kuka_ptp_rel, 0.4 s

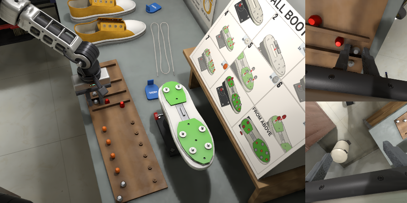R joints 127 34 -89 111 -53 99 -100, 321 -98 355, 0 0 -100, 0 100 0, 110. L joints 65 107 -96 120 -99 60 -51, 230 468 23, -1 0 -100, -91 -42 1, 26. Torso joints 357. Base. Camera 474 -176 873, -5 61 -79, 100 9 0

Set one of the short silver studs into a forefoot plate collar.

L: PTP_REL {A1 -0.13, A2 0.08, A3 -0.33, A4 0.12, A5 -0.43, A6 -0.82, A7 0.21}
L: GRIP(0.4)
